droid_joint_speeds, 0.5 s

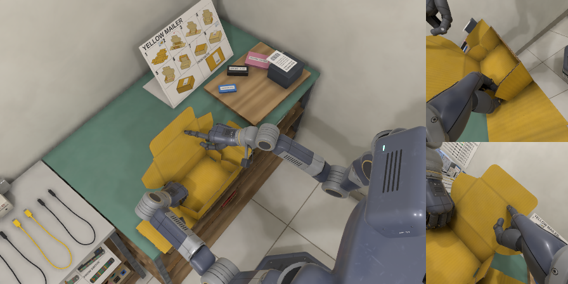R joints 25 21 -39 99 17 -52 -2, 583 -91 927, 40 15 -90, 85 32 43, 0, tips 36 83 86, 25 150 88, 5 40 64, -10 37 59, -21 38 55. L joints 9 42 -16 51 48 -83 -88, 571 103 797, 10 -1 -100, -3 100 -2, 0, tips 15 -46 122, 21 -60 124, 4 -59 124, -12 -59 121, -28 -60 109. Torso joints 590. Base. Camera 148 424 2039, 33 -41 -85, -78 -63 0

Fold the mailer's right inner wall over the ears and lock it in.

[0.32, -0.25, 0.04, 0.30, 0.38, -0.25, -0.58, 1.00, 0.000, 0.000, 0.000, 0.005, -0.011, 0.011, 0.000, 0.000, 0.000, 0.000, 0.000, 0.000, 0.000, 0.000, 0.000, 0.00, 0.00, 0.00, 0.00, 0.00, 0.00, 0.00, 1.00, 0.000, 0.000, 0.000, 0.000, 0.000, 0.000, 0.000, 0.000, 0.000, 0.000, 0.000, 0.000, 0.000, 0.000, 0.000, 0.000, 0.000, 0.000, 0.000]
